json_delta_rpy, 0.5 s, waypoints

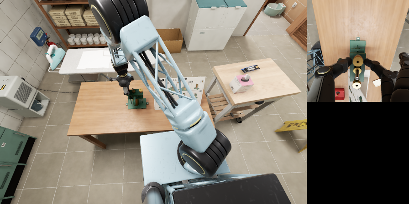R 617 309 1040, 1 0 -100, 99 -10 1, 32, tips 0 -29 176, 30 117 163, 0 27 178, -30 116 164. Base. Camera 6 194 1882, 49 -7 -87, -15 -99 0

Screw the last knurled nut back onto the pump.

{"arm": {"position": {"x": -0.4, "y": -0.1, "z": -0.8}, "rotation": {"roll": 0.0, "pitch": 0.1, "yaw": 51.0}, "grip": 0.16, "thumb": {"thumb_x": 0.0, "thumb_y": 3.6, "thumb_z": 0.0}, "index": {"index_x": 0.0, "index_y": 8.0, "index_z": -6.0}, "middle": {"middle_x": 0.0, "middle_y": -3.9, "middle_z": 0.0}, "ring": {"ring_x": 0.0, "ring_y": 8.2, "ring_z": -7.1}}, "base": {"forward": 0.1, "left": 0.0, "turn_left": 0.0}}
